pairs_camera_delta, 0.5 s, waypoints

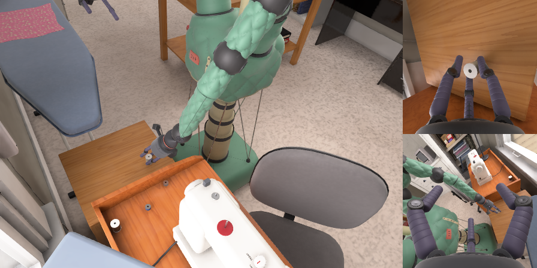R -293 -396 873, 53 80 -28, -82 40 -42, 102. L -231 101 1185, -65 43 62, 48 -39 78, 33. Camera 1629, 7 -65 -76

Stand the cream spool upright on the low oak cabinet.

R: position x=+0 y=+0 z=+0 rotation rx=+0.0 ry=-0.1 rz=+0.0 | L: position x=-2 y=+13 z=+14 rotation rx=+0.0 ry=+0.0 rz=+0.0 grip=-11
